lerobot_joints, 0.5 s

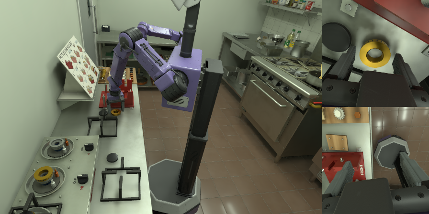R joints 155 84 42 124 60 125 -125, 386 -350 247, 0 0 -100, -87 -50 0, 94. L joints 133 -12 23 107 -13 -32 -2, 431 62 28, 0 0 -100, -80 -60 0, 76. Torso joints 794. Base. Camera 8 1049 771, 11 -83 -55, -98 -19 9
{"right_j1.pos": 154.5, "right_j2.pos": 83.8, "right_j3.pos": 42.4, "right_j4.pos": 123.7, "right_j5.pos": 60.4, "right_j6.pos": 125.0, "right_j7.pos": -125.2, "right_grip.pos": 100, "left_j1.pos": 132.8, "left_j2.pos": -11.8, "left_j3.pos": 23.5, "left_j4.pos": 106.7, "left_j5.pos": -13.0, "left_j6.pos": -31.9, "left_j7.pos": -1.5, "left_grip.pos": 81, "t1.pos": 794.1, "forward.pos": 0.0, "left.pos": 0.0, "turn_left.pos": 0.0}

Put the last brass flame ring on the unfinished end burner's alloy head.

{"right_j1.pos": 154.5, "right_j2.pos": 83.8, "right_j3.pos": 42.3, "right_j4.pos": 123.7, "right_j5.pos": 60.4, "right_j6.pos": 124.9, "right_j7.pos": -125.2, "right_grip.pos": 100, "left_j1.pos": 131.6, "left_j2.pos": -12.1, "left_j3.pos": 22.9, "left_j4.pos": 106.2, "left_j5.pos": -13.5, "left_j6.pos": -30.6, "left_j7.pos": -1.9, "left_grip.pos": 81, "t1.pos": 794.1, "forward.pos": 0.0, "left.pos": 0.0, "turn_left.pos": 0.0}
